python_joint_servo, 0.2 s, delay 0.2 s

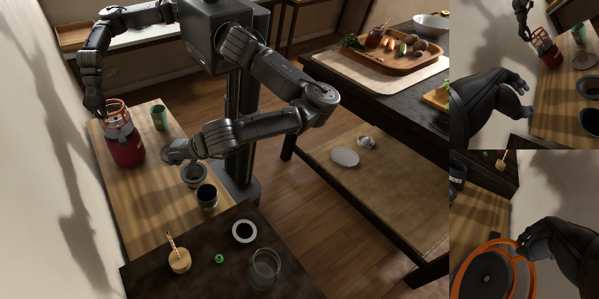R joints 79 36 -90 99 80 -48 4, 518 -27 295, -3 1 -100, 49 87 0, 0, tips 14 34 104, 22 45 105, 4 44 105, -9 36 47, -18 35 43. L joints 124 108 -121 112 117 -66 -55, 372 400 364, 8 -13 -99, -57 81 -15, 30, tips 12 -18 104, 20 -61 105, 5 -60 105, -8 -34 56, -18 -33 50. Torso joints 835. Base. Camera 501 835 887, -35 -58 -73, -86 51 0
right.servo_j([1.379, 0.632, -1.577, 1.732, 1.392, -0.833, 0.062])
right.gripper.move(0.000)
right.move_thumb(0.014, 0.034, 0.104)
right.move_index(0.022, 0.045, 0.105)
right.move_middle(0.004, 0.044, 0.105)
right.move_ring(-0.009, 0.036, 0.047)
right.move_little(-0.018, 0.035, 0.043)
left.servo_j([2.169, 1.887, -2.116, 1.955, 2.048, -1.157, -0.953])
left.gripper.move(0.030)
left.move_thumb(0.012, -0.018, 0.104)
left.move_index(0.020, -0.061, 0.105)
left.move_middle(0.005, -0.060, 0.105)
left.move_ring(-0.008, -0.034, 0.056)
left.move_little(-0.018, -0.033, 0.050)
torso.move(0.835)
base.move(0.000, 0.000, 0.000)

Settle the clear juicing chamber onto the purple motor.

right.servo_j([1.349, 0.623, -1.589, 1.713, 1.364, -0.807, 0.056])
right.move_thumb(0.017, 0.062, 0.088)
right.move_index(0.016, 0.030, 0.097)
right.move_middle(0.003, 0.030, 0.096)
right.move_ring(-0.009, 0.036, 0.046)
left.move_thumb(0.013, -0.018, 0.104)
left.move_index(0.020, -0.060, 0.105)
